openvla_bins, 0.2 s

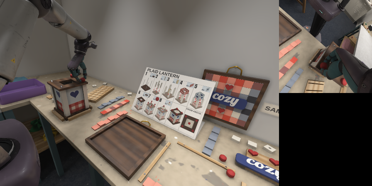R -334 -83 762, 11 80 60, -54 55 -63, 10, tips 15 28 124, 16 63 125, 7 44 69, -10 41 62, -21 40 56. Base. Camera 466, 4 -91 -41

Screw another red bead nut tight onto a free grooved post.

128 128 129 125 205 164 0 127 124 130 127 132 130 128 128 126 128 128 126 128 127 127 128 128 128
